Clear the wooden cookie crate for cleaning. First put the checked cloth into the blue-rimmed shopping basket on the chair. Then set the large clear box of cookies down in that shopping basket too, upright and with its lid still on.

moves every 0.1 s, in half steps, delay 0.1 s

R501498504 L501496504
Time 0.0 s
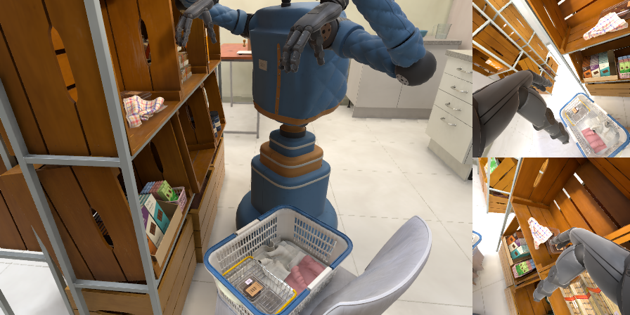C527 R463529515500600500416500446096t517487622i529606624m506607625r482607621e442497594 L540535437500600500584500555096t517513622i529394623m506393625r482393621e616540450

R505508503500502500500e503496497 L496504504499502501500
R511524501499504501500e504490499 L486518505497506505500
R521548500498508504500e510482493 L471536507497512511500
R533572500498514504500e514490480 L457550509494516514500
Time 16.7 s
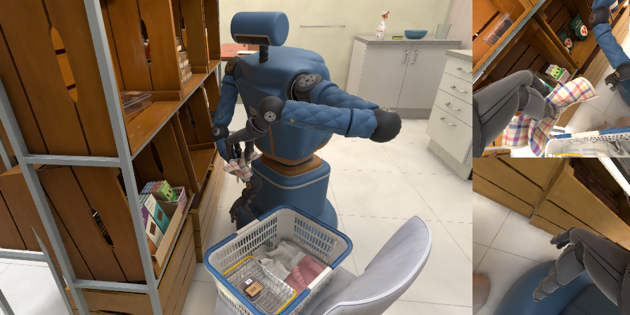C527 R502734531528596495411528537096t517487622i529606623m506607625r482607621e473639576 L502615454499600500586501450000t516463624i524450625m506451626r487452621e598574437

L574558463500524500500
L567566467500522500500
L558576472499518499500
L550582474497516500500
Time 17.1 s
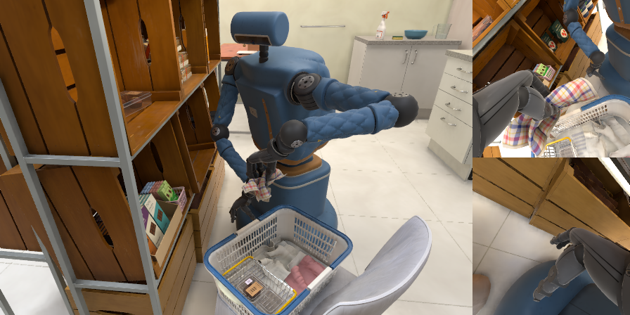C527 R502734531528596495411528537096t517487622i529606623m506607625r482607621e473639576 L519628445500600501576501435000t516463624i524450625m506451626r487452621e608566443

L539590481497514500500
L528594486500510500500
L517598492
L509598498499502499500
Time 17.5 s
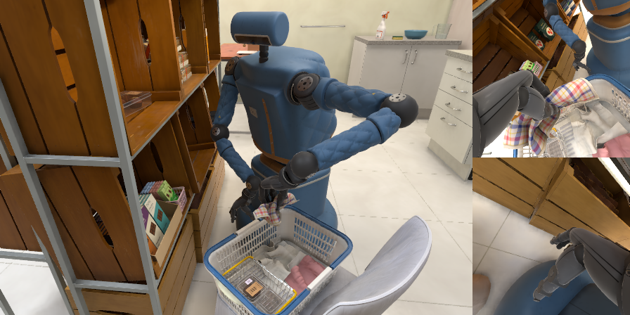C527 R502734531528596495411528537096t517487622i529606623m506607625r482607621e473639576 L528648440500600500570501428000t516463624i524450625m506451626r487452621e607568442

L504600502
L501600501
L501596501499500501500
L500592503e464554489
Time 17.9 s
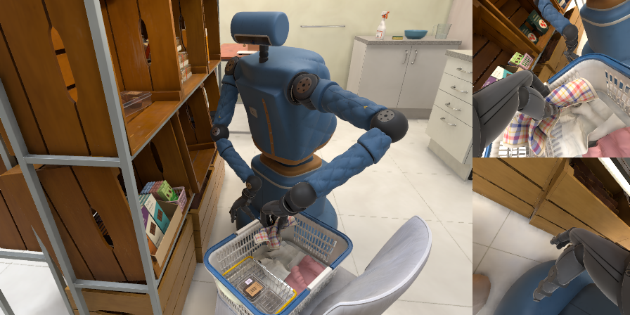C527 R502734531528596495411528537096t517487622i529606623m506607625r482607621e473639576 L529671440500600500569500428000t516463624i524450625m506451626r487452621e601579439

L499580501e462548491
L497564500
L501548501
L503534503
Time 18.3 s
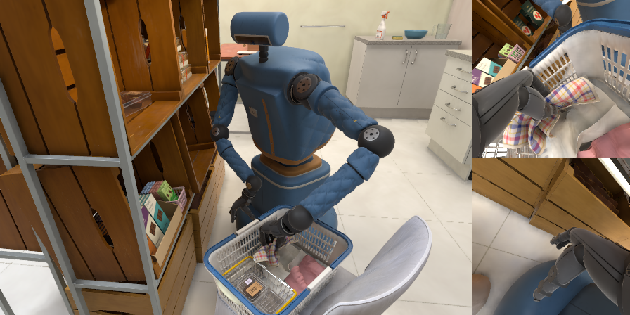C527 R502734531528596495411528537096t517487622i529606623m506607625r482607621e473639576 L529690440500600500569500428000t516463624i524450625m506451625r487452621e594589437

L501514501t504479491i499508496m500502497r499494501
Lt502501498i501491500m500491498r498483502
L500496500t501515500i502483500m500481500r498479501
Lt501520501i502480501m500477501r498481499
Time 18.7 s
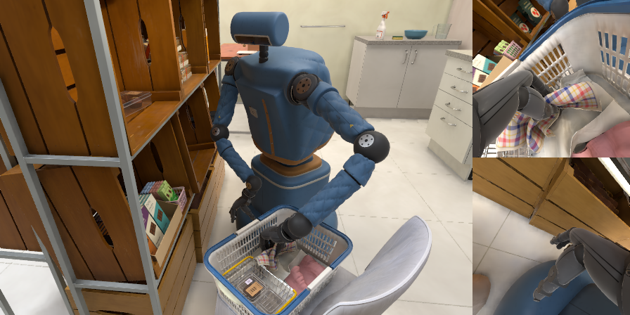C527 R502734531528596495411528537096t517487622i529606623m506607625r482607621e473639576 L529695440500600500569500428000t516462623i524448625m506447625r487445622e593592437

Lt500516501i502483500m500484500r499490499
Lt500507500i501492499m500494499r500495499
Lt500501500
hold
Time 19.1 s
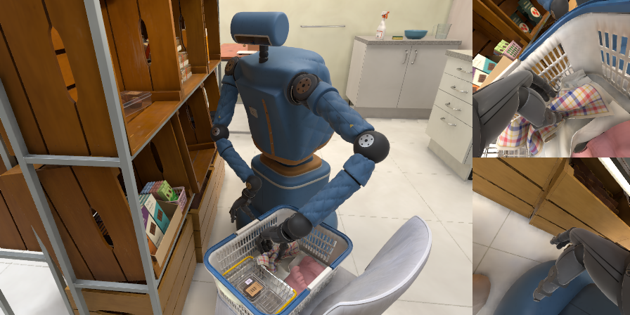C527 R502735531528596495411528537096t517487622i529606623m506607625r482607621e473639576 L529695440500600500569500428037t517480624i526427625m506426624r485427621e593592437

hold
Li500500501
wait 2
L500480503t500505500i500495500m500495500r499494500
L500458503t500507500i501493500m500493501r499493500
L500432500
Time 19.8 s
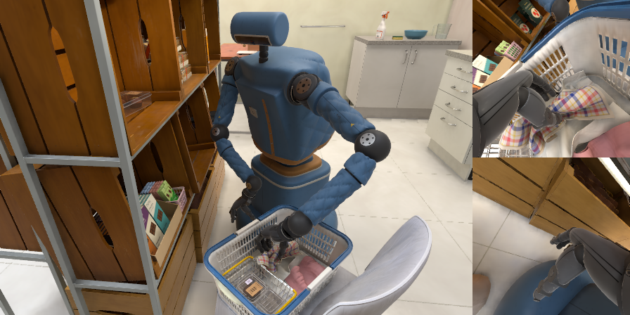C527 R502735531528596495411528537096t517487622i529606623m506607625r482607621e473639576 L529693440500600500569500428042t517482624i526424625m506424624r485423621e593591437

L500414500m500497500
L501400501r500499500
L500394503
L498392504
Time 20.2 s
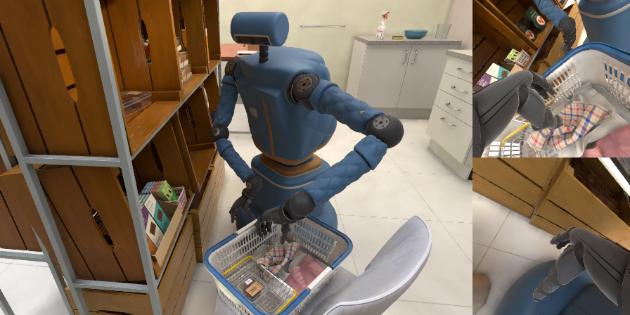C527 R502735531528596495411528537096t517487622i529606623m506607625r482607621e473639576 L529673440500600499569500428050t517487624i527420625m506420625r484420621e600581438

L496392504
L490394507501498501500
L484396512501496501500t500503500i500498500m500498500r500497500
L476398516503494503500t500508500i501492500m500492500r499492500
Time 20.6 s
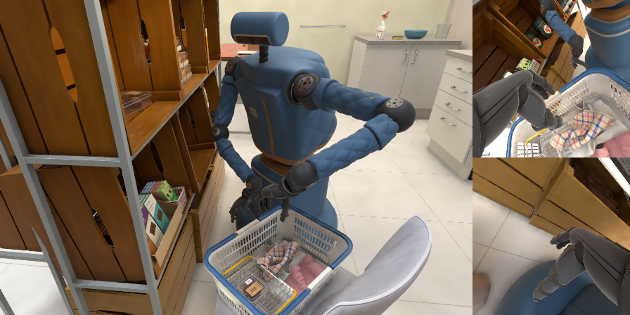C527 R502735531528596495411528537096t517487622i529606623m506607625r482607621e473639576 L527650441499600500570500428051t517487624i527420625m506419625r484419621e606570441

L471398518503492503500t500513500i501487500m500487500r499487500
L464402519503490503500t500516500i501486500m500484500r499486500
L458406522504488504500t500516499i502484499m500483500r499486500
L452410527504488504500t500513498i501488499m500487500r499487500
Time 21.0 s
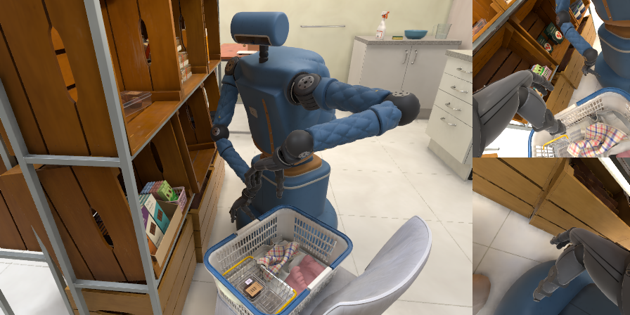C527 R502735531528596495411528537096t517487622i529606623m506607625r482607621e473639576 L520629444497600501574503433083t516503624i528404625m506403625r483404621e609566444

L447412531504486504500i501493498
L444414531504486507500
L444414531504486507500
L444414531505484506500r500499500
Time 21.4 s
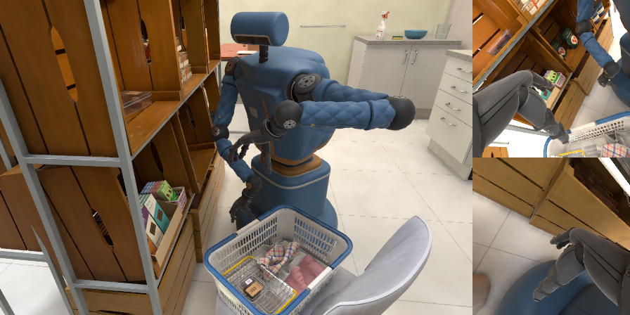C527 R502735531528596495411528537096t517487622i529606623m506607625r482607621e473639576 L508610450492600503581508441096t516512622i529398625m506393625r482394621e606568441

L443416532505484506500
L443416532503486506500e432518469
L443414532503486506500
L443414532504484507500
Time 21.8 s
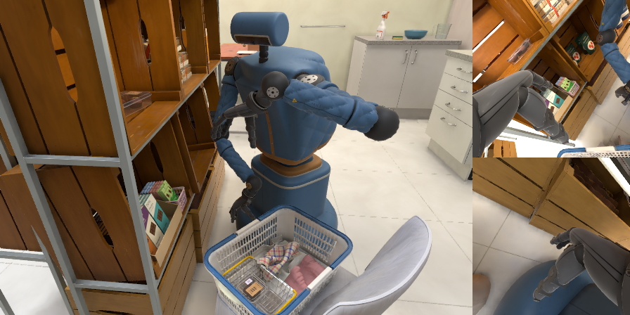C527 R502735531528596495411528537096t517487622i529606623m506607625r482607621e473639576 L495591457488599505586513451096t516513622i529398625m506393625r482393621e594573435

L443418532505484506500
L439420533504486504500
L433424536501488504500
L424436538501490504500
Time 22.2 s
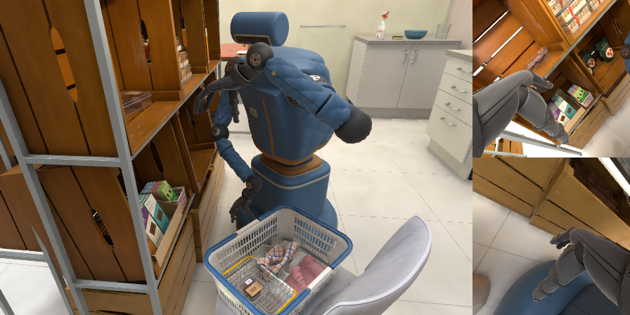C527 R502735531528596495411528537096t517487622i529606623m506607625r482607621e473639576 L481574464484598506591517461096t516513622i529398625m506393625r482393621e574573430

L420444539501490501500
L414456539501492499500
L409466539499494499500e398466521
L404478540497496497500
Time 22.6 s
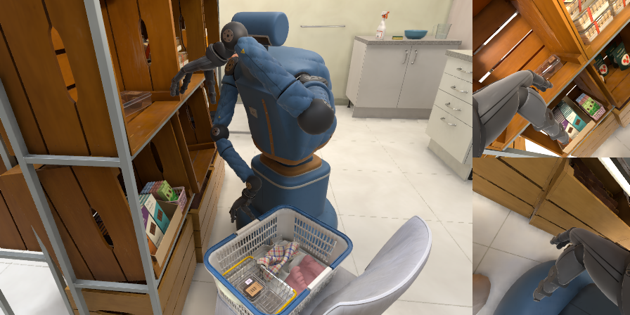C527 R502735531528596495411528537096t517487622i529606623m506607625r482607621e473639576 L463563472484598506593518468096t516513622i529398625m506393625r482393621e550567431

L403486541499498496500
L401496540497498494500
L402498537497500494500
L402500537497500494500
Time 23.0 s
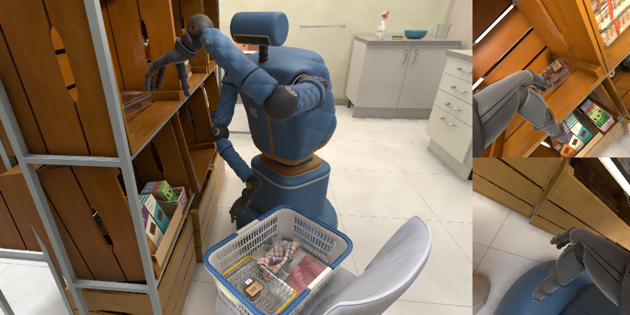C527 R502735531528596495411528537096t517487622i529606623m506607625r482607621e473639576 L441561480488599504594512469096t516513622i529398625m506393625r482393621e528560439

L402500537497500494500
L407500534496500496500
L418500531497500497500
L438500523497500497500
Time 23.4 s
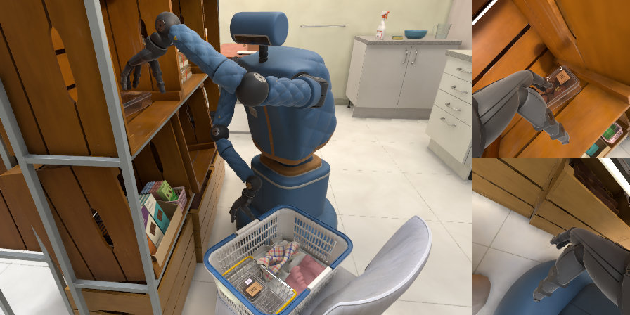C527 R502735531528596495411528537096t517487622i529606623m506607625r482607621e474639576 L420561487494600503595507469096t516513622i529398625m506393625r482393621e509555453

L460500515499500499500
L481500506
hold
hold
